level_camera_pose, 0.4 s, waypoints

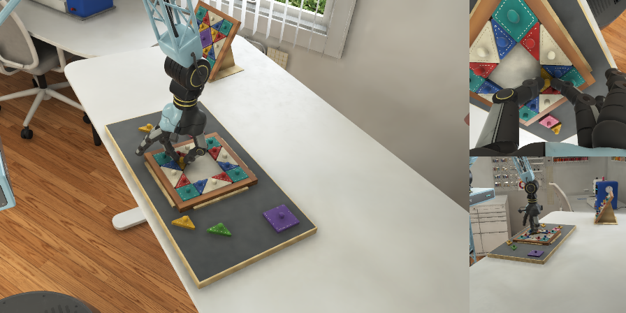R -87 757 870, -6 100 2, -97 -6 23, 11, tips 0 -18 176, 30 111 167, 0 16 179, -30 112 167. Base. Camera 822, 5 65 76, 100 -8 0
R478689467494600502403494523011t500500500i500500500m500500500r500500500 B500500500

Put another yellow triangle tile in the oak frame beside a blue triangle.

R477685469494600502403494523019t500496500i500505497m500505500r500506496
